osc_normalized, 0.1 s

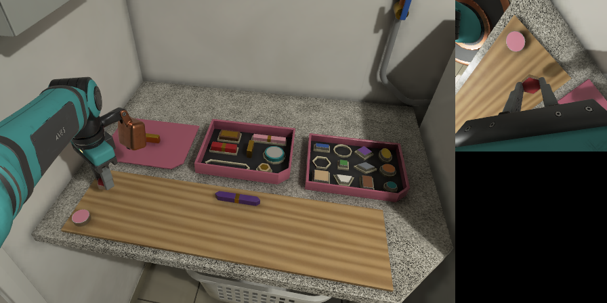R 448 94 72, 0 1 -100, 62 79 0, 34. Camera -86 -274 678, 73 10 -68, 11 -99 -2

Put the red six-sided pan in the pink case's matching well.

[0.046, -0.146, 0.001, 0.001, -0.004, -0.074, 0.53]
